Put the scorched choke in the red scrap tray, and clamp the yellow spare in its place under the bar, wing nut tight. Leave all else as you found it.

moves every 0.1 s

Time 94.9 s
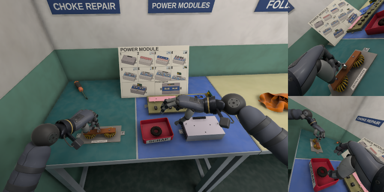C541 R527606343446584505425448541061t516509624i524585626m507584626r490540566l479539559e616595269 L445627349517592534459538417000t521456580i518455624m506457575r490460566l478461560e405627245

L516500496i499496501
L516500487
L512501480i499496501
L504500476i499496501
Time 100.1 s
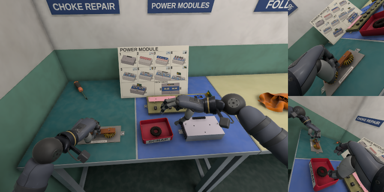C541 R527606343445584505425448541061t516509624i524585626m507584626r490540566l479539559e616595269 L448629339514592536467539414000t521455580i517452624m506457575r490460566l478461560e408628234

L482501511500498500500i500503499
L488500517i500502499
L495500518i500503499
L499500516i500503499e505503516
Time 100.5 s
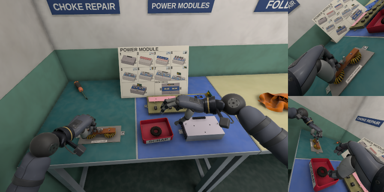C541 R527606343445584505425448541061t516509624i524585626m507584626r490540566l479539559e616595269 L444629345514592536468539414000t521455580i519460621m506457575r490460566l478461560e406628239

L501500513i500501500e507504514
L504500510500499500500i500498501e506503512
L507500509i500498501e506502510
L510500507t500499500i498492504
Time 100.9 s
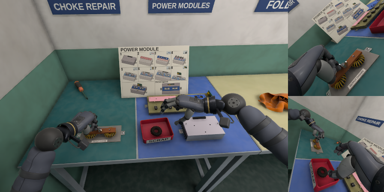C540 R527605343446584505425448541061t516509624i524585626m507584626r490540566l479539559e616595270 L445628348513592536469538413000t521457580i520467617m506457575r490460566l478461560e409629243

L512500505500500500500i500494504
R503501501 L513501502i500493504
L514501499i499492505
Li498487506
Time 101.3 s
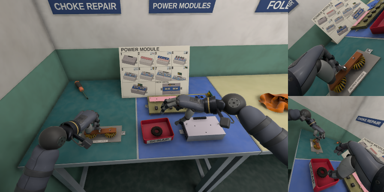C541 R527606343446584505425449541061t516509624i524585626m507584626r490540566l479539559e617595269 L447628349512592537468538413000t521457581i520469616m506457575r490460566l478461560e411629244

R503501500 Li498490506
hold
Li497490505
hold
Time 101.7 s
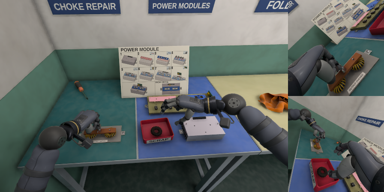C541 R527606343446584505425449541061t516509624i524585626m507584626r490540566l479539559e617595269 L447627349512592536468538413000t521457581i520466618m506457575r490460566l478461560e411629245

Li497490505
R502501501 L506504502i496488506
L502503503
L498504503i496488506
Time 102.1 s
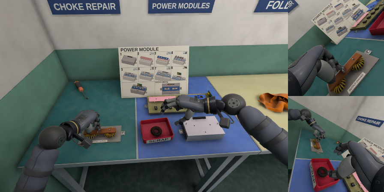C540 R527606343446584505425448541061t516509624i524585626m507584626r490540566l479539559e616595270 L447627349513592536468538413000t521456580i520466618m506457575r490460566l478461560e410629245

L496504502i496488506
Li496489505
R499500501 L499501500i497493502
R499499500500499500500 L501499500i498494502
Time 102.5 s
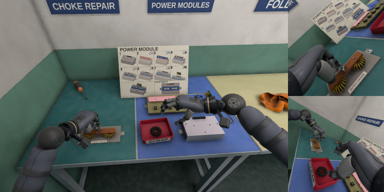C541 R527606343445584505425448541061t516509624i524585626m507584626r490540566l479539559e616595269 L445628349513592536469538413000t521456580i517453624m506457575r490460566l478461560e409629243

L504499500i500501500
L505500500
L506500499i500502499
L507500498i500502499
